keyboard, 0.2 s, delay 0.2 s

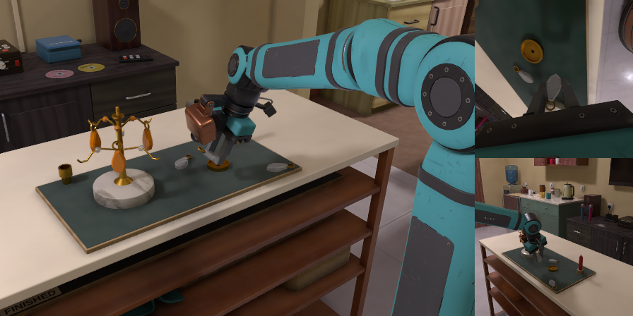R -33 528 1020, -33 94 12, 56 30 -77, 29. Camera 615, 1 47 88, 100 -3 0

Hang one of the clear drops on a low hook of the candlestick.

> a13 r5 s25 k1 e7 j5 x4
